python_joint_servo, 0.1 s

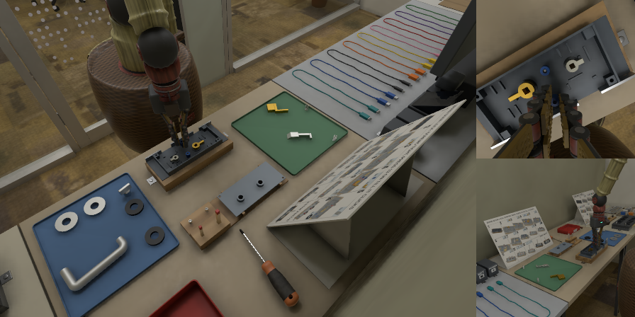R joints 28 -6 39 119 0 28 11, 357 -173 889, 0 0 -100, -63 -78 0, 8. Torso joints 193. Base. Camera 826 -517 1479, -39 50 -77, 80 60 -1
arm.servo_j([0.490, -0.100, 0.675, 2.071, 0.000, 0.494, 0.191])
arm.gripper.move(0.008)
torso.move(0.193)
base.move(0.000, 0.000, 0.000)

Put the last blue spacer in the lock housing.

arm.servo_j([0.488, -0.098, 0.675, 2.068, -0.001, 0.495, 0.195])
arm.gripper.move(0.000)
